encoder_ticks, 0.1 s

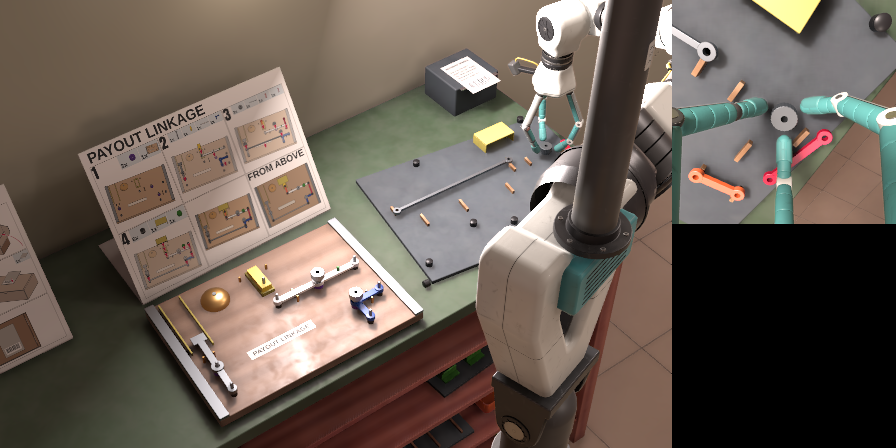R joints 34 84 -56 64 -85 68 -97, 392 -681 33, 0 0 -100, -27 -96 0, 35, tips 0 -23 199, 21 12 199, -21 12 200. Torso joints 469. Base. Camera -371 800 1395, 49 -53 -70, -76 -65 -4
2431,3002,1411,2781,1080,2818,948,35,0,-23,199,21,12,199,-21,12,200,469,0,0,2048

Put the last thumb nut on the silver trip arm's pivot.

2428,2997,1409,2776,1080,2811,946,34,0,-24,199,21,12,199,-21,12,200,469,0,0,2048
